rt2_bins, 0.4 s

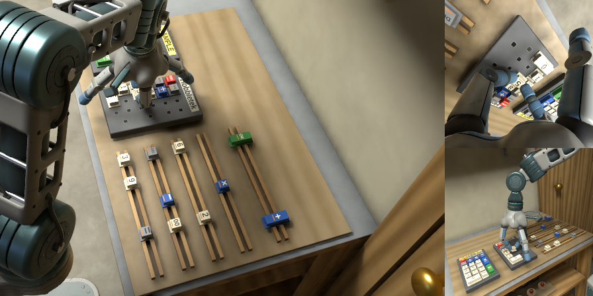R 386 364 67, -4 20 -98, -23 95 20, 14, tips 0 -17 157, 109 0 150, 0 16 157, -107 0 150. Camera 406 -337 865, 14 56 -82, 99 -10 10

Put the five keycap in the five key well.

0 128 128 126 128 128 128 255 128 128 128 128 128 128 128 128 128 128 128 128
